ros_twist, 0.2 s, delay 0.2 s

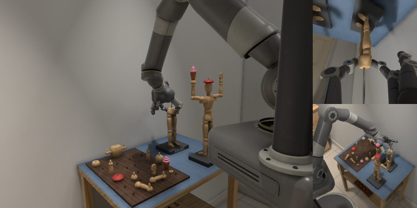R 698 5 217, 43 -53 -73, 80 60 3, 31, tips 0 -30 176, 30 99 175, 0 25 177, -30 105 172. Camera -278 472 454, 91 -36 -19, -37 -93 -3

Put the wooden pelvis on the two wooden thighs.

twist: {linear: {x: 0.000, y: 0.000, z: 0.000}, angular: {x: 0.00, y: 0.00, z: 0.00}}
gripper: {position: 0.017}
thumb: {thumb_x: 0.000, thumb_y: -0.065, thumb_z: 0.018}
index: {index_x: 0.000, index_y: 0.000, index_z: 0.000}
middle: {middle_x: 0.000, middle_y: 0.072, middle_z: 0.022}
ring: {ring_x: 0.000, ring_y: -0.008, ring_z: 0.009}
